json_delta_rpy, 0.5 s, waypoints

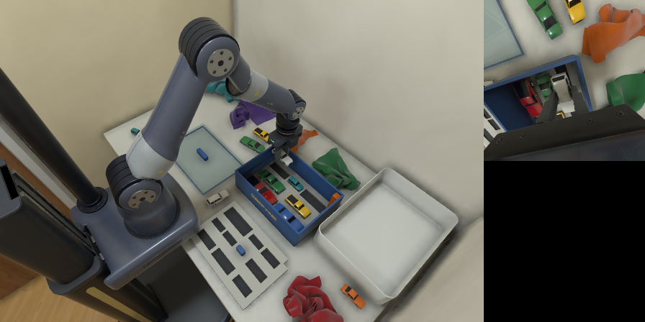R 523 -73 914, 0 0 -100, 100 -2 0, 29. Base. Camera 25 -468 1690, 38 47 -80, 78 -63 -1

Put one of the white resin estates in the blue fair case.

{"arm": {"position": {"x": 0.8, "y": -2.9, "z": -69.7}, "rotation": {"roll": 0.1, "pitch": 0.0, "yaw": 1.4}, "grip": 0.00}, "base": {"forward": 0.2, "left": -0.1, "turn_left": 0.0}}
